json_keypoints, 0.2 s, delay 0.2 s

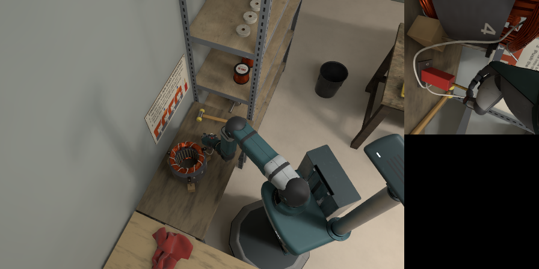R 199 -581 888, -37 -77 -52, 90 -43 1, 0, tips 18 34 107, 19 51 109, 7 44 68. Base. Camera 443 246 2517, -11 -46 -88, -94 35 -6
{"arm": {"points": [242.6, -487.9, 950.0, 189.7, -576.4, 887.9, 207.7, -585.1, 888.0], "thumb": [18.1, 34.1, 107.0], "index": [19.5, 51.0, 108.5], "middle": [6.7, 44.1, 67.6]}, "base": [0.0, 0.0, 0.000]}

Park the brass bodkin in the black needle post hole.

{"arm": {"points": [242.6, -487.8, 949.9, 187.1, -575.3, 888.0, 210.4, -586.4, 888.2], "thumb": [18.1, 32.4, 106.8], "index": [18.4, 61.4, 108.3], "middle": [6.8, 44.1, 70.1]}, "base": [-0.1, 0.0, 0.000]}
